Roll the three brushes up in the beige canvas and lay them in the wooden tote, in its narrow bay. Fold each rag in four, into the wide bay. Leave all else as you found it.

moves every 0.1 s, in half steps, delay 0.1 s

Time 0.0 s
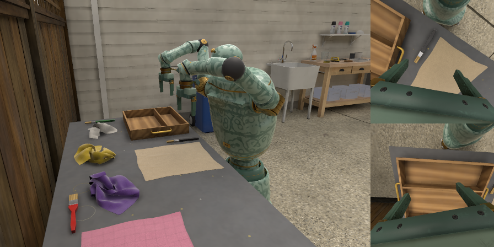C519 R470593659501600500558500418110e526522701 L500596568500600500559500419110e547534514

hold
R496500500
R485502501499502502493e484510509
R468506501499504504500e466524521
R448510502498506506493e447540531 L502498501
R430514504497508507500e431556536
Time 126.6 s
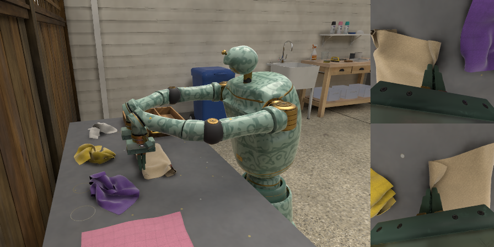C519 R441635530500600500595500533002e482579590 L454635491500600500405500467002e524584471

R500498500500500500518 L502498501500500500518
hold
hold
R502498501
hold
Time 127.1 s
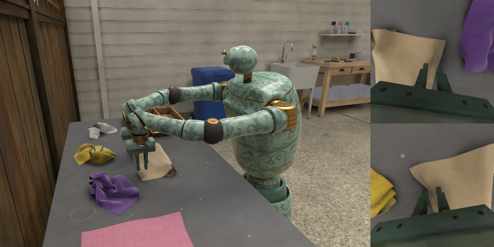C519 R440635530500600500594500533020e482579590 L455635491500600500406500467020e524584471

hold
hold
R502492501 L500492500
R502484501500500500509 L502486501500500500509
R506474502 L505476504
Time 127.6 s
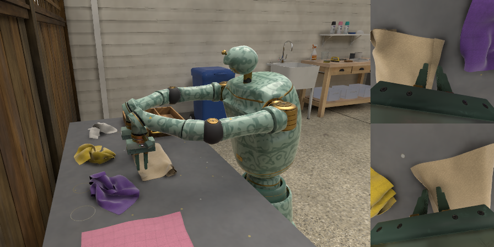C519 R440634530500600500595500533020e482579590 L454634491500600500406500467020e524584471

R510470502500500500515 L509470505500500500518
R522468504501500498500 L517468513501500498500
R532472506501500496517e496474522 L527472519501500498517
R545478506501500496500 L539480526501500496500
R553484507502500494516 L547486528502500494516
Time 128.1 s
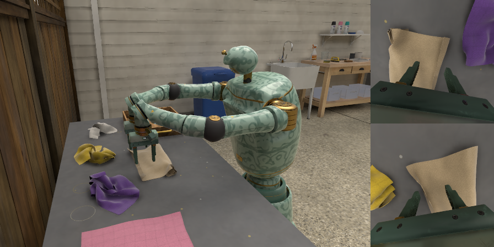C519 R447627532502600501594498533061e481573595 L460627495501600501406501467061e526580467

R557490507502500494500 L547490533502500494500
R557492509502500494512 L549492534500500494513
R555498508502500494500 L548498531500500494500
R550504508500500494506 L545506528502500494505
R544512508 L539516521
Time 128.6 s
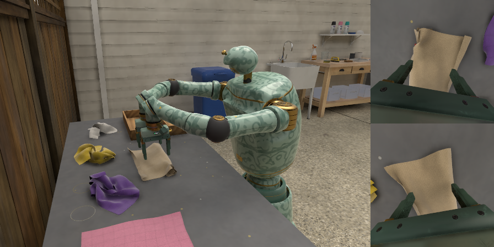C519 R460626534505600502594495533095e480571601 L470626502505600501406505467095e528579463

R536516507 L532520516
R524516505 L523516513
R516512504 L514512508
hold
hold
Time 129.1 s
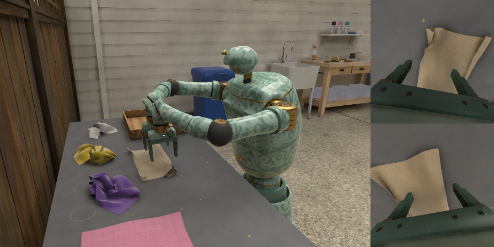C519 R466629535506600502594493533095e479572605 L476630506506600502406506467095e529581460

hold
R500504500 L500504500
R498510499501498503503 L498510499499500502503
R497518497 L496518500
R495522496499500504500 L496520500499500502500
R494520498499500504500 L496518499499500504500
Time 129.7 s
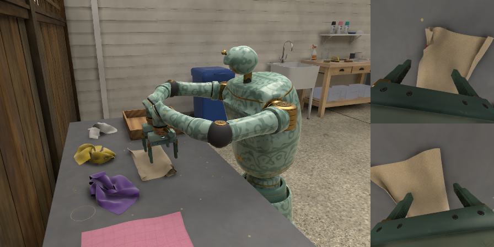C519 R466632535505600502594494533098e479574604 L476633506505600502406506467098e529584460

R497514501 L496514499
R500506500499500502500
hold
L502498501
hold
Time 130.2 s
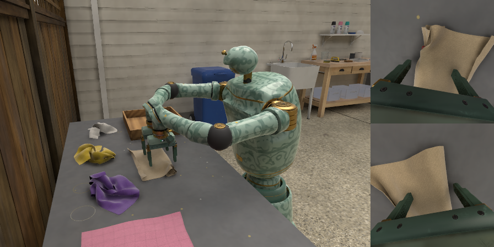C519 R465635535504600502594496533098e479575604 L475635505504600501406504467098e529585460

hold
R500502500 L500502500
R500504500 L502506501
R503508499 L502508501
R502510501 L501508498
R502500501500500500500 L500498500
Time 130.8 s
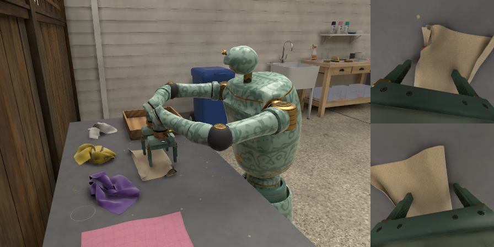C519 R464635534503600501594497533098e479576604 L475637505504600501406504467098e530586460

R501498503
hold
hold
hold
hold
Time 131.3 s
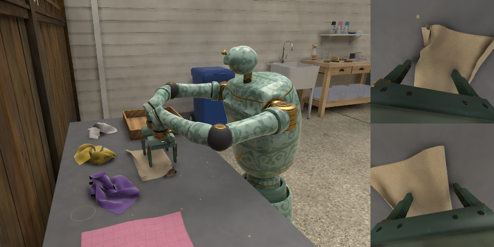C519 R464635534503600501594497533098e479576604 L475637505504600501406504467098e529586460

hold
R502498501500500500497 L502498501499500502497
hold
R502498501500500500497
L502500501500500500497
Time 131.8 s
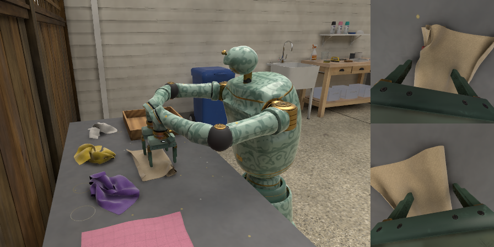C519 R465635534503600501594497533092e479576604 L475636505503600501406503467095e530586460

R502498501500500500497
L500500500500500500497
L500498500
hold
R502500501500500500497 L502498501500500500497
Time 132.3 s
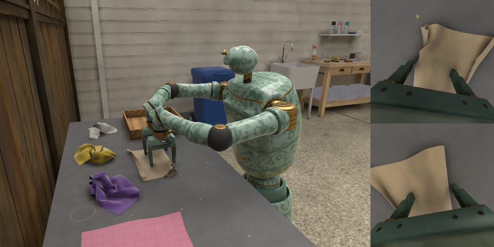C519 R465635535503600501594497533089e479576604 L475637505503600501406503467089e530586460

hold
R502500501500500500497 L502498501500500500497
hold
R500498500500500500497 L502498501500500500497
hold
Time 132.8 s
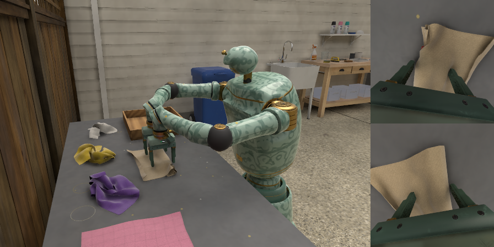C519 R465635535503600501594497533080e479576604 L475637505503600501406503467080e530586460

R502500501500500500497 L500500500500500500497
hold
R502500501500500500497 L502498501500500500497
L502498501
hold
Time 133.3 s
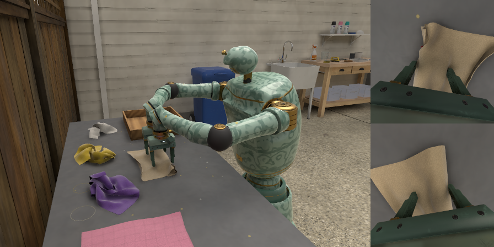C519 R465635535503600501594497533074e479576604 L475637505503600501406504467074e530586460

R502498501500500500497 L500500500500500500497
hold
R500500500501500498497 L502498501500500500497
hold
R502498501500500500497 L502498501500500500497
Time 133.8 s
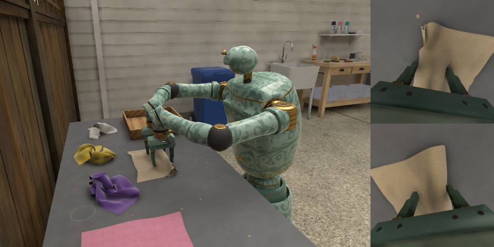C519 R465635535504600501594496533068e479576604 L475637505503600501406504467068e530586460

hold
hold
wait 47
R501500498
hold
hold
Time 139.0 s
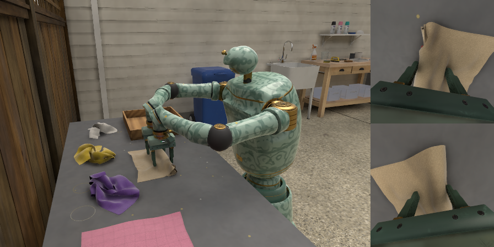C519 R465635534503600501594496533065e479576604 L475637505504600501406504467065e529586460

hold
R502500501500500500497 L500498500500500500497
hold
R502500501500500500497 L502498501500500500497
L502500501
R502500501500500500497 L502500501500500500497
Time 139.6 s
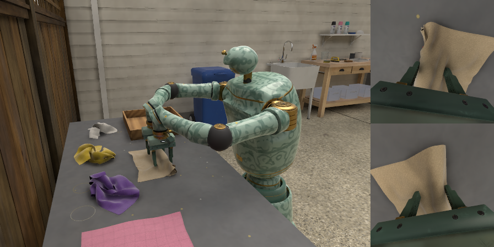C519 R465635534503600501594497533059e479576604 L475637505504600501406504467059e529586460

hold
R502500501500500500497 L500498500500500500497
hold
R502500501501500498497 L500498500500500500497
hold
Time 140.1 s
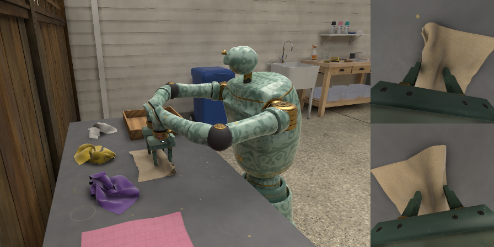C519 R465636534503600501594497533051e479576604 L475637505504600501406504467051e529586460

R502500501500500500497 L502498501499500502497
hold
R502500501500500500497 L502500501500500500497
hold
R500500500500500500497 L502500501500500500497
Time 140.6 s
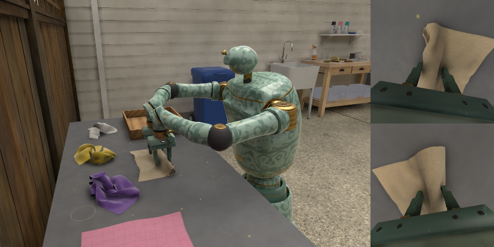C519 R465636534503600501594497533045e479576604 L475637505503600501406503467046e530586460

hold
R500498500500500500497 L502498501500500500497
hold
R500500500500500500497 L500500500500500500497
hold
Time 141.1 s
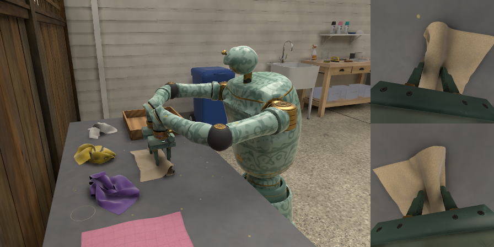C519 R465635534503600501594497533036e479576604 L475636505503600501406503467038e530586460

R502500501500500500497 L502500501500500500497
hold
R502500501500500500497 L502500501500500500497
hold
R500500500500500500497 L500500500500500500497
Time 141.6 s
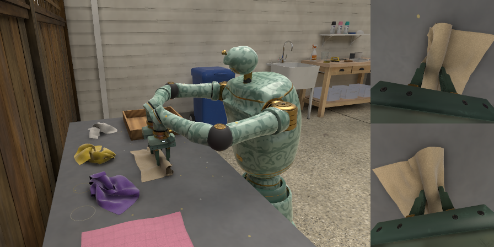C519 R465635534503600501594497533031e479576604 L475636505503600501406503467033e530586460

hold
R500500500500500500497 L500500500501502498497
hold
L502500501500500500497
hold
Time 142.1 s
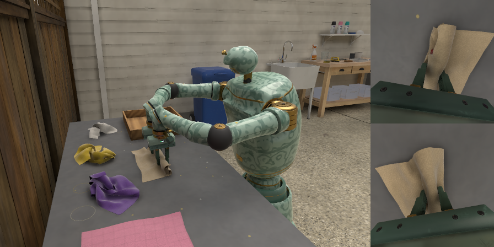C519 R465635534503600501594497534027e479576604 L475636505503600501406503467025e529586460

L502502501500500500497
hold
R500500500500500500497 L502502501500500500497
hold
R502500501500500500497 L502500501501500498497
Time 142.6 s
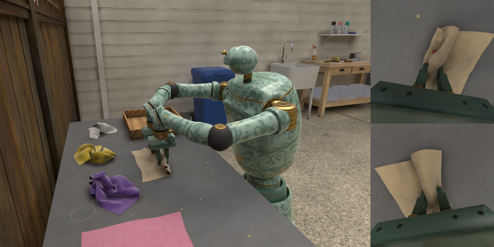C519 R465636534503600501594497534024e479576604 L475636505502600501406503467022e530586460

R502498501
R500498500500502500497
hold
R500500500500500500500 L500500500500502500497
hold
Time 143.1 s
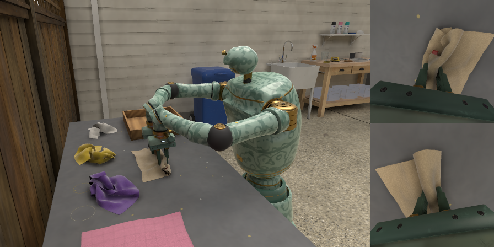C519 R465635534503600502594496533021e479576604 L475637505503600501406503467020e530586460

L502500501500500500500
hold
hold
hold
hold
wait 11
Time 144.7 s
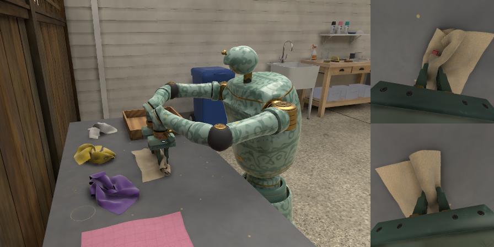C519 R465635534503600502594496534021e479576604 L475637505503600501406503467019e530586460

hold
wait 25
R502496501499502502496 L502496501500500500496
R504492501 L504490501
R506482502 L507480503
R507474503499500504500 L510472502499502502500
